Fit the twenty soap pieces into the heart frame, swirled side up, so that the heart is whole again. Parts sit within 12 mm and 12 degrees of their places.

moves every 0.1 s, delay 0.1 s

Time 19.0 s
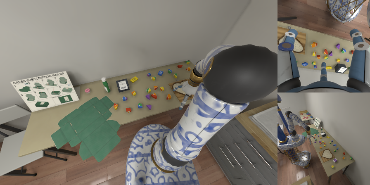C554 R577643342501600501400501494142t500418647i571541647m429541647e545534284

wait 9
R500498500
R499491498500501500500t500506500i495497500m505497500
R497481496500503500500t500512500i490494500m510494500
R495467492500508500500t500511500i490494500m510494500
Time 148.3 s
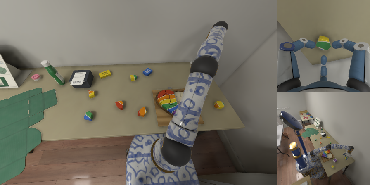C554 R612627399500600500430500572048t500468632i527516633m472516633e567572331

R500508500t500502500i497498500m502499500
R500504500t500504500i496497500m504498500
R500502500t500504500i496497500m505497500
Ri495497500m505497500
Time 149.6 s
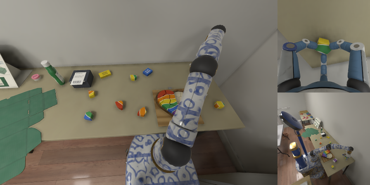C554 R611628399501600500431500573035t500473633i521512633m479512632e567571331

R487466479500516500500t500506497i492495496m507496496
R479475468500529500500
R474489461500540500500t500507496i491494494m509495495
R472495456500544500500
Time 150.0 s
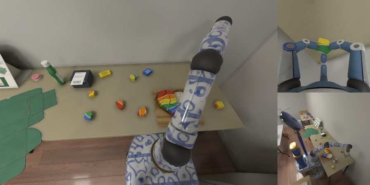C554 R604617388501600501459499591035t500473633i521512633m479512632e556553319

R472498455499544500500t500508496i490493493m510494494
R472499455499545500500
R471499456499545500500t500509495i488492492m512493493
R471499456499545500500
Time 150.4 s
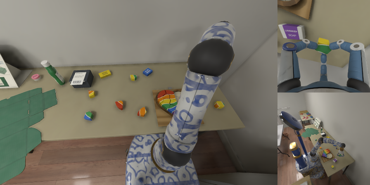C554 R592617368501600502526498597035t500473633i521512633m479512632e544540300

R471499456499545500500
R472499456500545501500
R472499457500544501500
R472499457499544501500
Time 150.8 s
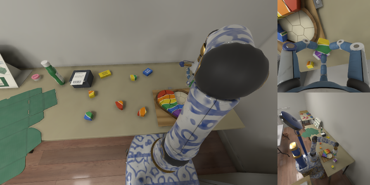C554 R579617349501600502581498558035t500473633i521512633m479512632e542533276

R473499459499541501500
R476501463499533500500
R480502468499524500500
R486504478499514501500
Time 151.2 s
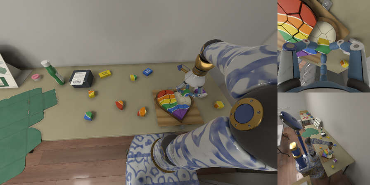C554 R567618332502600502600498507035t500473633i521512633m479512632e546533255

R491505487499506501500
R496504495
Ri489491493
R500499500
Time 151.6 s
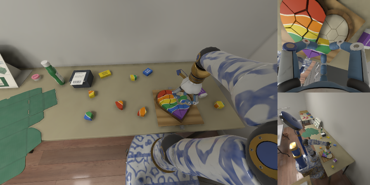C554 R564620327501600501600499497035t500473633i521512633m479512632e546534251

R500499500
hold
R500502500
R499504500m511494494
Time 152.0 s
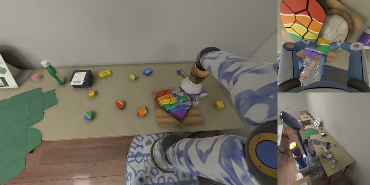C554 R564620327501600501600499498035t500473633i521512633m479512632e546534252

R499505500500499499500
R500506500
R500506500
R500505500
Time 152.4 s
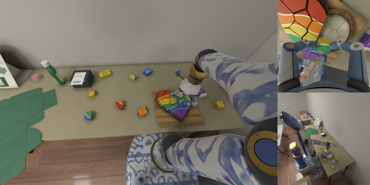C554 R564622327502600501600498499035t500473633i521512633m479512633e546534252

R500505499
R499505499
R499505498
R499504498
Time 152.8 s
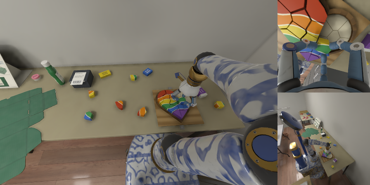C554 R563625326502600501600498499035t500473633i521512633m479512633e546534253

R499504498
R499505499
R500505500m510493494
R500504500t500504498i494496497m505497498
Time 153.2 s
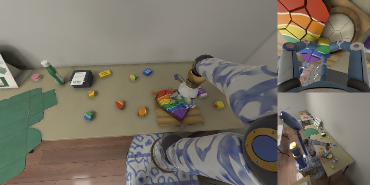C554 R563627326502600501600498499035t500473633i521512633m479512633e546534253

R500502500t500499500i500500501m501500500
R500501500i501500500m499501500
R500500500t500498500i502501500m498501500
Rt500496500i505503500m495503500
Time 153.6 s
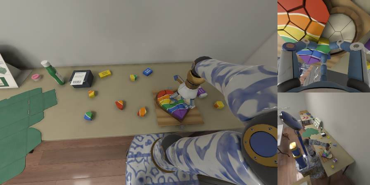C554 R563628326502600501600499499035t500472633i522512633m479513633e546534254

Rt500498500i504503500m496502500
hold
hold
R500498500t500499500i501501499m498501500
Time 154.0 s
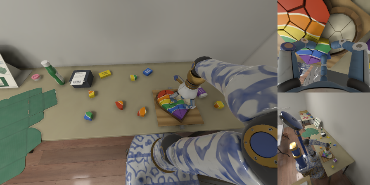C554 R563628326502600501600498499044t500470633i526515633m475515633e546533253

R500489500t500498500i502501499m497501500
R495480500500499500500m498501500
R476478500500495500500
R455480500500491500500
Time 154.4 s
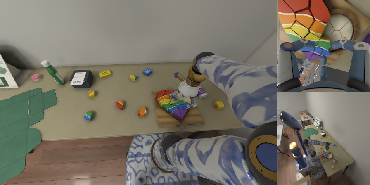C554 R559621326502600501600498502048t500468633i528516632m473516633e546534249

R442489499499486501500
R435497497499482501500
R431500496499481501500
R431500494499481501500e502498512
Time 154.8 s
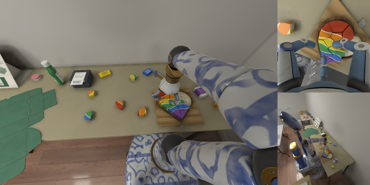C554 R532618325503600501597497526048t500468633i528516632m473516633e547534249

R431501493499480501500
R432501492500480502500
R432501491500481502500
R433501490499481502500
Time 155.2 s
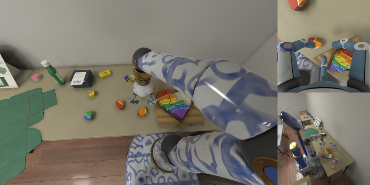C554 R502618322502600501585497553048t500468633i528516632m473516633e543533257

R433501489499481502500
R433501487499481501500
R434501486499481501500
R434502485499480502500
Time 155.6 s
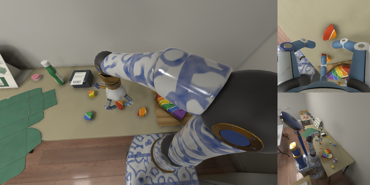C554 R473618317502600501566498575048t500468633i528516632m472516633e533533270

R435505484500481502500
R436507483500482501500
R444510484499486501500
R455512487499491502500
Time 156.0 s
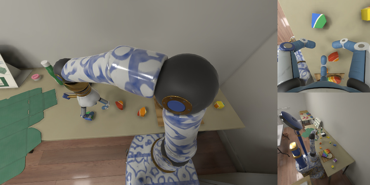C554 R446620310502600501545498589048t500468633i528516632m473516633e517537281

R468510491500495502500
R479507493
R489504496
hold
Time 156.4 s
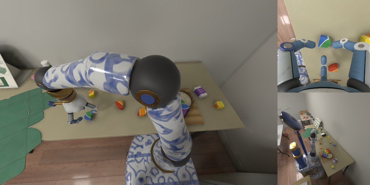C554 R436623307501600501541499591048t500468633i528516632m473516633e509540285

hold
R500500501500500500500
hold
R500501500
R501508502
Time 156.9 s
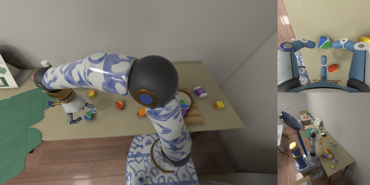C554 R435623307501600501541499591048t500468633i528516632m472516633e509540285

R502515504501501501500
R502516503
R501513500t500502500i497499500m502499500
R500508500t500504500i496498500m504498500
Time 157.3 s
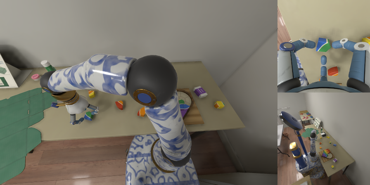C554 R436629309500600502542499591048t500468633i528516632m473516633e508541286

R500503500t500504500i496498500m504497500
Ri496497500m505497500
Rt500505500i496497500m505497500
Rt500505500i496498500m505497500
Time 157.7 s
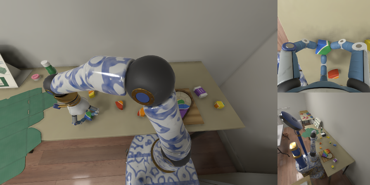C554 R436631309500600502542499591038t500472633i523513632m477513633e508541286

Rt500499500i499500500m501500499
Rt500502498i495497498m505497497
Rt500503498i495497497m505497496
Rt500504498i495497497
Rt500505498i494496497m506497497
R500498500m506496497
R500489500t500506497i493495496m507496496
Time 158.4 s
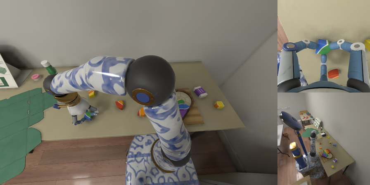C554 R436630309500600502541499591035t500473633i522513633m479512632e508541286

R503479501i492495495m508495496
R517470507500498500500
R532467515500495500500t500508496i490494494m509495495
R547478521500491500500
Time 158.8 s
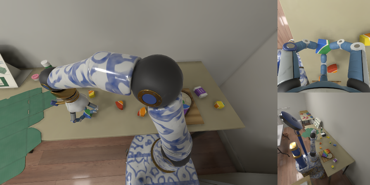C554 R441620311499600502539498592035t500473633i522512633m479512633e516537282

R558492524500487500500i489493493m510494494
R564498523500485500500t500509495i488493493m511494494
R565500521500484499500t500510495i487493492m512493493
R565500520500484499500
